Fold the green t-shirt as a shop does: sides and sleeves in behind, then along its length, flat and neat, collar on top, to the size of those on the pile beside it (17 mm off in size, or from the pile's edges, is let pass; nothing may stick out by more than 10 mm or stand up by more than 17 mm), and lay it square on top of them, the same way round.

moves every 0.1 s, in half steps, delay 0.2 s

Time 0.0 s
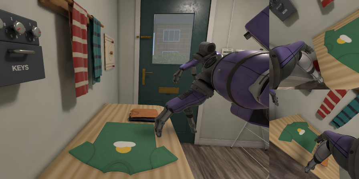C512 R574530450500600500400500497096t515488623i521606624m504606625r487607622e645537465 L533553354500600500600500503096t515512623i521394624m504394625r487393622e562513279

hold
B500499500
B500496499
B501492498
B501487497
B501482496
B502478495
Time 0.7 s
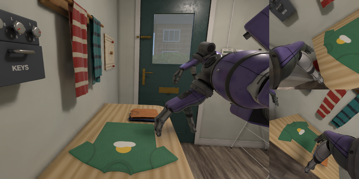C512 R574530451500600500400500497096t515488623i521606624m504606625r487607622e645537466 L533553355500600500600500503096t515512623i521394624m504394625r487393622e562513281

B502476495
B502473494
B502469493
B502466492
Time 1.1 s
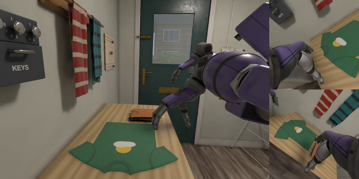C512 R575530461500600500400500498096t515488623i521606624m504606625r487607622e645537475 L533553366500600500600500502096t515512623i521394624m504394625r487393622e560513291

B503465492
B503463492
B503462492
B503461491
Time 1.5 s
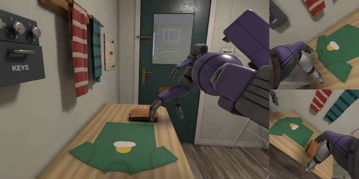C512 R576530477500600500400500501096t515488623i521606624m504606625r487607622e647537489 L532553383500600500600500499096t515512623i521394624m504394625r487393622e558513307

B503461491
B503460491
B502462492
B502463492
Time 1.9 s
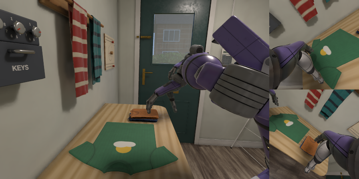C512 R578530495500600500400500503096t515488623i521606624m504606625r487607622e649537506 L531553402500600500600500497096t515512623i521394624m504394625r487393622e555513326

B502464492
B503467492
B503469493
B502473494
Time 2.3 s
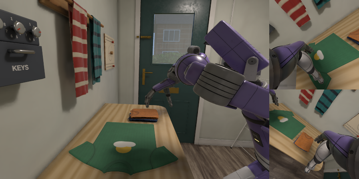C512 R580530513500600500400500505096t515488623i521606624m504606625r487607622e652537521 L531553421500600500600500495096t515512623i521394624m504394625r487393622e553513344

B501475494
B501479495
B502484496
B501488497
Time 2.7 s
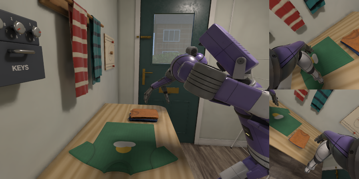C512 R582530526500600500400500507096t515488623i521606624m504606625r487607622e654537534 L532553435500600500600500493096t515512623i521394624m504394625r487393622e552513358

B501491498
hold
hold
hold
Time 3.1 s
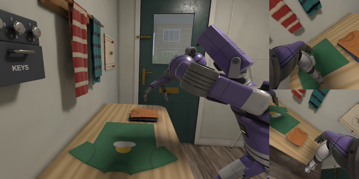C512 R583530532500600500400500508096t515488623i521606624m504606625r487607622e655537539 L532553442500600500600500492096t515512623i521394624m504394625r487393622e552513364

hold
hold
hold
hold
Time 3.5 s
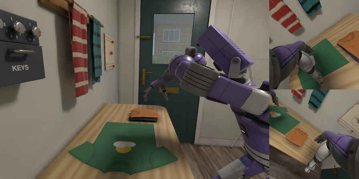C512 R583530532500600500400500508096t515488623i521606624m504606625r487607622e655537539 L532553442500600500600500492096t515512623i521394624m504394625r487393622e552513364

hold
E504501
E523503
E555507
E587512
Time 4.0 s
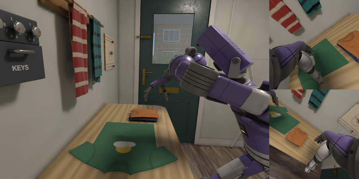C512 R583530533500600500400500508096t515488623i521606624m504606625r487607622e655537539 L532553442500600500600500492096t515512623i521394624m504394625r487393622e552513365

E609515
E613515
E595513
E563508
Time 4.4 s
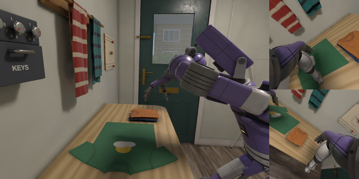C512 R583530533500600500400500508096t515488623i521606624m504606625r487607622e655537539 L532553442500600500600500492096t515512623i521394624m504394625r487393622e552513365

hold
hold
hold
hold
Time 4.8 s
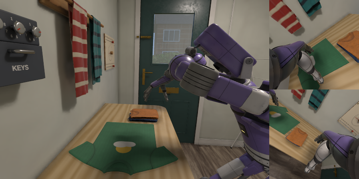C512 R583530533500600500400500508096t515488623i521606624m504606625r487607622e655537539 L532553442500600500600500492096t515512623i521394624m504394625r487393622e552513365

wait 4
L504504501503500495500
L509510504508498488500
L516514507510496481500e498506492
L520518508514496477500e498508490
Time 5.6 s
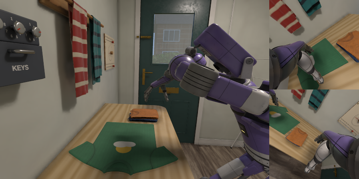C512 R583530533500600500400500508096t515488623i521606624m504606625r487607622e655537539 L533553442502600502600498492096t515512623i521394624m504394625r487393622e552513364

L527518511518494470500e497512486
L533518513523492463500e496518480
L540516516526490458500e496520480
L545512519529488451500e496524478
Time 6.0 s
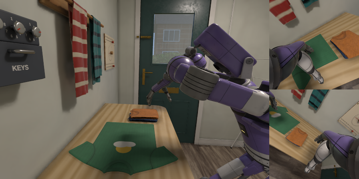C512 R583530533500600500400500508096t515488623i521606624m504606625r487607622e655537539 L538557445521597513598480494096t515512623i521394624m504394625r487393622e551515362

L547502521531484444500e497526474
L550490524534478438500e497528474
L548476525537474431500e498532470
L540462526538470425500e499536467
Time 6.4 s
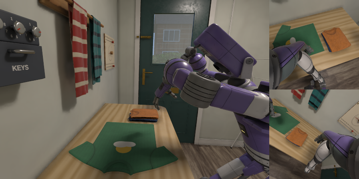C512 R583530533500600500400500508096t515488623i521606624m504606625r487607622e655538539 L549558450551578536584446496096t515512623i521394624m504394625r487393622e550520358

L530448525539468420500e499536467
L517432521537464415500e502538463
L497420515538460408500e504540462
L473410508537456400500e506542462
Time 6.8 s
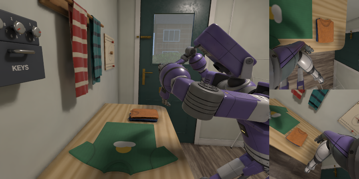C512 R583530533500600500400500508096t515488623i521606624m504606625r487607622e655538539 L558547457570529565545411491096t515512623i521394624m504394625r487393622e550527351

L448406496536454397500e510540459
L421408486535452391500e512542459
L396420471532454389500e514542460
L372434453533454383500e518544458
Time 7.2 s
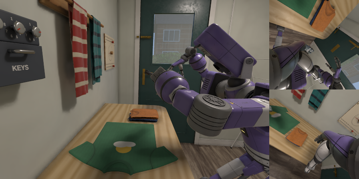C512 R583530533500600500400500508096t515488623i521606624m504606625r487607622e655537539 L550525459542466584482406471096t515512623i521394624m504394625r487393622e551535343

L354456438532454381500e519540461
L337480424532454379500e521534461
L324506410532450377500e521526463
L320534399529446373500e520520467
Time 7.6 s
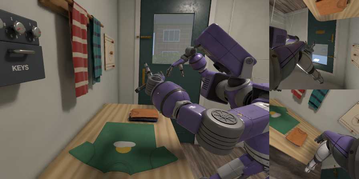C512 R583530533500600500400500508096t515488623i521606624m504606625r487607622e655537539 L519512448470441575434456439096t515512623i521394624m504394625r487393622e555543335

L334560398528446378500e514510477
L358572405528448388500
L383578418524450397500e500502500
L409574427524450407500e497500507
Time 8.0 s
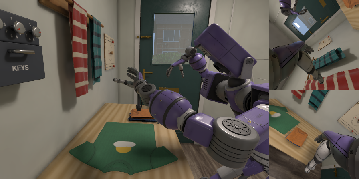C512 R583530533500600500400500508096t515488623i521606624m504606625r487607622e655537539 L481522426410487541456527414096t515512623i521394624m504394625r487393622e558546328

L430576427525450413500e496502509
L450576429526450419500e497500507
L467578429527450423500e494496509
L482572434526450429500e494496509
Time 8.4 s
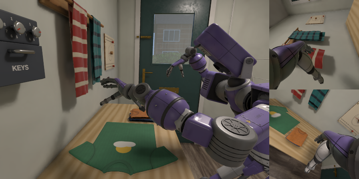C512 R583530533500600500400500508096t515488623i521606624m504606625r487607622e655537539 L463541409411544512515553416096t515512623i521394624m504394625r487393622e558546329

L498570439525450434500e494496509
L509562445522452438500
L517554452519456445500
L522548459516460450500
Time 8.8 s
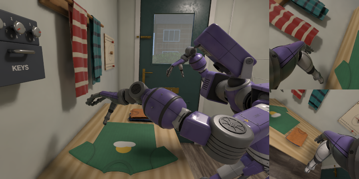C512 R583530533500600500400500508096t515488623i521606624m504606625r487607622e655537539 L461557395443582498567545441096t515512623i521394624m504394625r487393622e557546330

L526542466513462456500
L526534470513466463500
L525528474510470467500
L524524477506474472500
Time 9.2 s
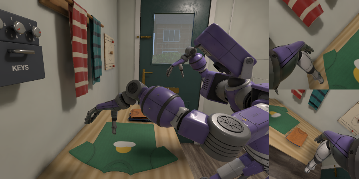C512 R583530533500600500400500508096t515488623i521606624m504606625r487607622e655537539 L468568387476597497593522469096t515512623i521394624m504394625r487393622e556545332

L521518483505478476500
L518514488504482481500
L512508491501488487500
L507504494500494492500
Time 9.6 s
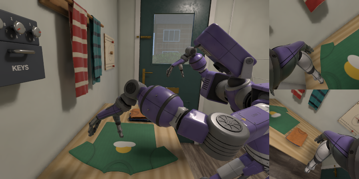C512 R583530533500600500400500508096t515488623i521606624m504606625r487607622e655537539 L473573382495600500599505488096t515512623i521394624m504394625r487393622e556545333

hold
hold
hold
hold
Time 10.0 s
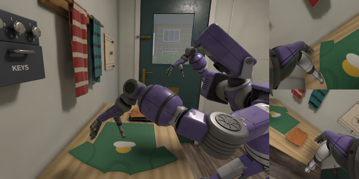C512 R583530533500600500400500508096t515488623i521606624m504606625r487607622e655537539 L475574381500600500600500492096t515512623i521394624m504394625r487393622e556545333

R500502502
R499502506498504500500
R500504510496506503500e500508500
R500506512495506503500e500512500
R499508516495508503500e502512500
R498510521495510503500e506510499
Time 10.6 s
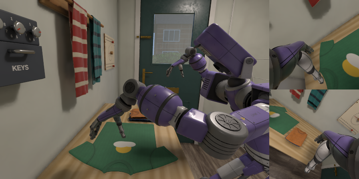C512 R583530534499600499401500511096t515488623i521606624m504606625r487607622e656538539 L475574381500600500600500492096t515512623i521394624m504394625r487393622e556545333

R499512523493512504500e506514499
R499516527491512504500e504520499 Le500500500
R498518529489514504500e504524497
R496522531489516504500e502526498 Le502500500
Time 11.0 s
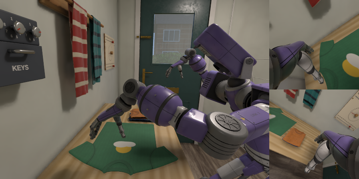C512 R583532538497600494402498517096t515488623i521606624m504606625r487607622e657541539 L475574381500600500600500492096t515512623i521394624m504394625r487393622e555545333

R496526529487516505500e502530498
R492530530487516505500e499532496 Le502494498
R490536533484516503500e495536497
R486538531483516506500e493538495
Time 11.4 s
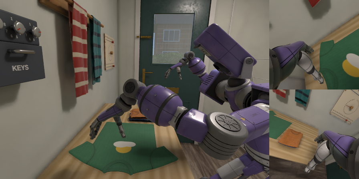C512 R582537544492599486404497528096t515488623i521606624m504606625r487607622e657546539 L475573381500600500600500492096t515512623i521394624m504394625r487393622e555545333

R484548532480516504500e489542496
R477548527481514506500e483544495
R470552523482514504500e478546494
R463554518482512504500e472546494
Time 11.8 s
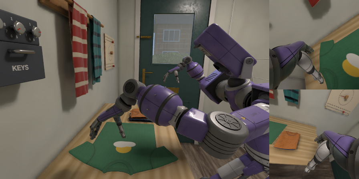C512 R579545550487596474408498539096t515488623i521606624m504606625r487607622e655554538 L475574381500600500600500492096t515512623i521394624m504394625r487393622e556544333

R456558513480510504500e468548492
R448558507480510504500e462546492
R440558498480508502500e453544491
R431556490482506502500e447542491
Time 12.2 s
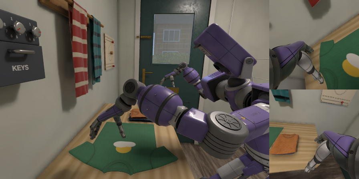C512 R571556553482591462412502547096t515488623i521606624m504606625r487607622e650564537 L475574381500600500600500492096t515512623i521394624m504394625r487393622e556544333

R420552480484502501500e441538490
R416544470486500501500e436532489 L500500500
R411538463488498500500e430526488
R403532455490498500500e426520487
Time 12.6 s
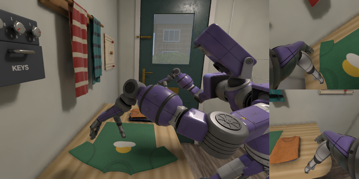C512 R557568551479585451414508550096t515488623i521606624m504606625r487607622e639572535 L475574381500600500600500492096t515512623i521394624m504394625r487393622e556544333

R401522447494496501500e423514485
R397514436498492500500e419508482
R397506427500490500500e416498481
R399500419502488500500
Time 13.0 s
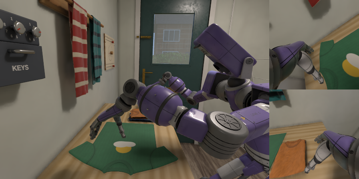C512 R537575542481581444413512547096t515488623i521606624m504606625r487607622e623576532 L475574381500600500600500492096t515512623i521394624m504394625r487393622e556544333

R407494415506486501500
R411492408508484500500e426480479
R421492404510484500500e433474481
R431494402512482498500e436472478
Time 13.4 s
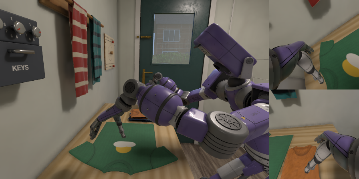C512 R516575525487582444409512539096t515488623i521606624m504606625r487607622e605574528 L475574381500600500600500492096t515512623i521394624m504394625r487393622e556544333

R439494402514480499500e440470476
R446492405516480499500e444464475
R454490416518482498500e450462478
R459488423518484500500e455460479
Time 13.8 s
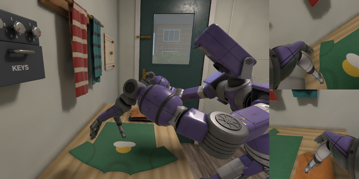C512 R501574505496587450404511527096t515488623i521606624m504606625r487607622e591568523 L475574381500600500600500492096t515512623i521394624m504394625r487393622e556544333

R463488432521486502500e459458480
R469486441521488502500e463456479
R473486448521490502500e467458480
R474484454521492502500e469456480
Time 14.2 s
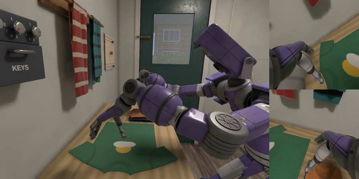C512 R492571489502593463402509517096t515488623i521606624m504606625r487607622e581559518 L475574381500600500600500492096t515512623i521394624m504394625r487393622e556544333

R478486462521492502500e474458481
R482484471521494504500e480462484
R485486477519496504500e485464487
R486486482517496503500e487468486
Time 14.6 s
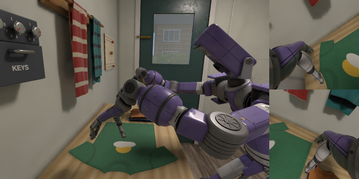C512 R487569480503598478401506511096t515488623i521606624m504606625r487607622e574550514 L475574381500600500600500492096t515512623i521394624m504394625r487393622e556544333

R487488486515496503500e487468488
R490488492515498503500e492472491
R493490493513500501500e492478489
R493490495509500502500e494480493
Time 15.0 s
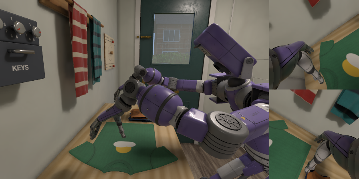C512 R484566476502600491400502508096t515488623i521606624m504606625r487607622e571543511 L475574381500600500600500492096t515512623i521394624m504394625r487393622e556544333

R495494497507498503500e495488495
R496496499504500501500
R498498498502500500500
R500500500502500500500
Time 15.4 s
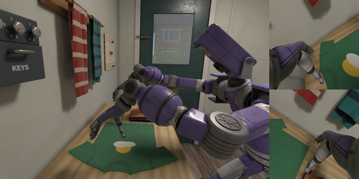C512 R482564476500600499400500508096t515488623i521606624m504606625r487607622e570539509 L475574381500600500600500492096t515512623i521394624m504394625r487393622e556544333

hold
hold
Rt500501500i500499500m500499500r500499500 Lt500499500i500501500m500501500r500501500
R498504500t500504501i500498501r500495500 L498502500t500497501i500502501r500505500
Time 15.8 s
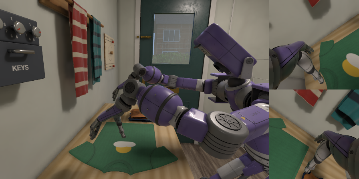C512 R482564476500600500400500508096t515488623i521606624m504606625r487607622e569538509 L475574381500600500600500492096t515512623i521394624m504394625r487393622e556544333

R496508501t500516504i500490503m500493501r500495500 L498506500t500484504i500510503m500507501r500505500
R496512501t500506501i500494501m500495500 L496510501t500494501i500506501m500505500
R496516501i500496500m500496500r500496500 L494512501i500504500m500504500r500504500
R494518499t500499499i500501499m500496500r500495500 L492514502t500502499i500499499m500504500r500505500
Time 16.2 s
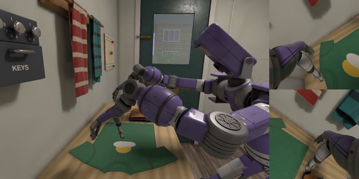C512 R482565476500600500400500508089t515497626i521600626m504602626r488602622e569539509 L474574382500600500600500492090t515503626i521400626m504398626r488398622e556544333

R492522500t500501499i500504498m500496500r500495500 L492516500i500496498m500504499r500505500
R492526500t500503500i500502498m500496500r500495500 L492518500i500498498m500504500r500505500
R492530500t500503500i500498498m500496500r500496500 L490520500t500499499i500502498m500505500r500504500
R490530500t500503501i500505499m500499500r500499500e502510500 L490522502t500498499i500492498m500505500r500505500
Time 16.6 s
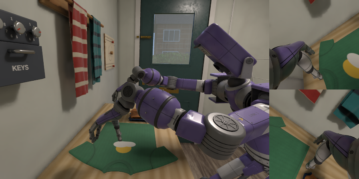C512 R480569476500600500400500508083t515498625i521595627m504597626r488596622e569541508 L473578382500600500600500492084t515503625i521405627m504403625r488404622e555546334

R488534502t500514501i500500501m500496500r500499500e500508498 L488524502t500497500m500505500r500504500
R488536500t500503499i500496499m500496499r500495500 L488526502t500495500m500505500r500505500
R488538500t500499499i500493499m500496500 L488526500t500495500m500505500
R488538500t500499499i500496498m500495500r500495500 L486528501t500494500m500505500r500505500
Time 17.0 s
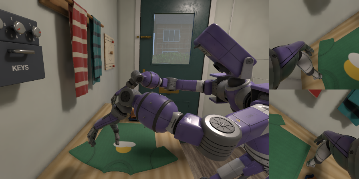C512 R478576476500600500400500508073t515507626i521597627m504593626r488593622e568543508 L470582382500600500600500492083t515501625i521397625m504409625r488409622e555548336

R488536500t500503500i500494499m500495500r500495500 L486528501m500504500
R490538500m500495500r500495500 L488528502t500496500m500505500r500505500
R490536500t500504500i500495500m500495500r500495500 L488526502t500496500
R488536502t500504500i500495500m500495500r500495500 L488526500t500494500m500505500r500505500
